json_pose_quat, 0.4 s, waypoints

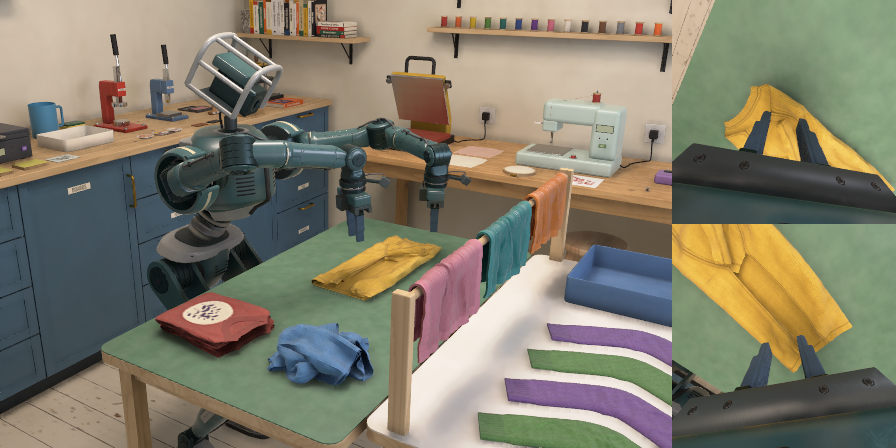R 476 -32 907, 4 6 -100, 84 -55 0, 36. L 577 232 875, -2 5 -100, 44 -90 -6, 36. Base. Camera 1361 -1491 1534, -51 79 -33, 84 55 0
{"right": {"position": [0.476, -0.032, 0.907], "rotation": [0.018, -0.878, -0.476, -0.034], "gripper": 0.036}, "left": {"position": [0.577, 0.232, 0.875], "rotation": [0.027, -0.974, -0.226, 0.005], "gripper": 0.036}, "base": [0.000, 0.000, 0.000]}

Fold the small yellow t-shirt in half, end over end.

{"right": {"position": [0.439, 0.026, 0.915], "rotation": [-0.010, -0.930, -0.344, -0.128]}, "left": {"position": [0.571, 0.284, 0.874], "rotation": [-0.001, -0.998, -0.053, -0.042]}}
